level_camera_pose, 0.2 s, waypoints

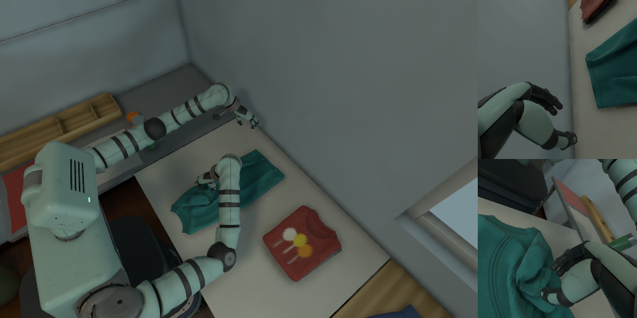R -151 899 467, 0 100 -1, -98 0 22, 29, tips 13 19 104, 18 60 105, 3 61 105. L 9 829 737, 6 98 20, -95 0 30, 40, tips 13 -13 105, 18 -66 105, 4 -65 105. Base. Camera 980, -2 83 56, 100 3 0
R462725367500600499402500522029t500500500i500500500m500500500 L502707434506598520405500530040t500500500i500500500m500500500 B500500500

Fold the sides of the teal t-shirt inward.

R460727368500600500401500515027m500499500 Lm499499500
